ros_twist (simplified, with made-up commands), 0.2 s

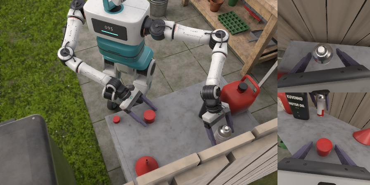R 411 340 23, 11 81 -57, 99 -13 0, 100. L 404 715 71, 30 50 -81, 86 -51 0, 110. Camera 948 532 1121, -50 -23 -83, -39 92 -2

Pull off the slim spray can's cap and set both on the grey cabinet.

right_twist: {linear: {x: 0.001, y: -0.005, z: 0.075}, angular: {x: 0.00, y: 0.00, z: 0.00}}
right_gripper: {position: 0.100}
left_twist: {linear: {x: -0.004, y: -0.006, z: 0.135}, angular: {x: 0.00, y: 0.00, z: 0.00}}
left_gripper: {position: 0.110}
